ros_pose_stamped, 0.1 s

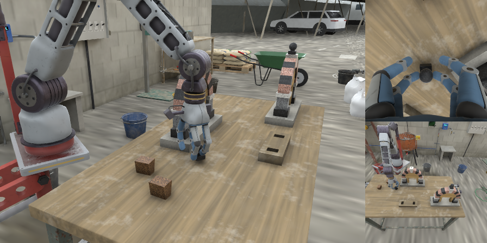R 635 -401 43, 0 1 -100, 13 99 0, 54, tips 18 -35 146, 18 35 146, -18 21 145, -18 -21 144. Base. Camera 174 -1028 423, 52 78 -35, 83 -56 0
pose: {position: {x: 0.6348, y: -0.4006, z: 0.0431}, orientation: {x: -0.067, y: -0.998, z: -0.002, w: 0.003}}
gripper: {position: 0.0536}
thumb: {thumb_x: 0.0182, thumb_y: -0.0350, thumb_z: 0.1463}
index: {index_x: 0.0184, index_y: 0.0346, index_z: 0.1463}
middle: {middle_x: -0.0184, middle_y: 0.0207, middle_z: 0.1448}
ring: {ring_x: -0.0184, ring_y: -0.0212, ring_z: 0.1444}
base: {forward: 0.0000, left: 0.0000, turn_left: 0.000}

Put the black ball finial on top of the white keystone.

pose: {position: {x: 0.6384, y: -0.3970, z: 0.0761}, orientation: {x: -0.062, y: -0.998, z: -0.002, w: 0.003}}
gripper: {position: 0.0541}
thumb: {thumb_x: 0.0182, thumb_y: -0.0352, thumb_z: 0.1463}
index: {index_x: 0.0184, index_y: 0.0349, index_z: 0.1464}
middle: {middle_x: -0.0184, middle_y: 0.0046, middle_z: 0.1390}
ring: {ring_x: -0.0184, ring_y: -0.0055, ring_z: 0.1386}
base: {forward: 0.0001, left: 0.0001, turn_left: 0.000}
